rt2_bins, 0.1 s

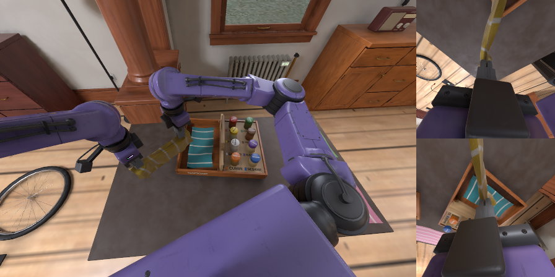R 452 -70 213, -1 0 -100, 94 33 -1, 2. L 395 98 211, -1 1 -100, -94 -33 0, 2. Base. Head -25 55. Camera 116 -31 639, 52 -24 -82, -42 -91 0

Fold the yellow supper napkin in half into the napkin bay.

0 134 117 128 127 131 139 247 127 114 128 127 131 140 247 128 128 128 128 128
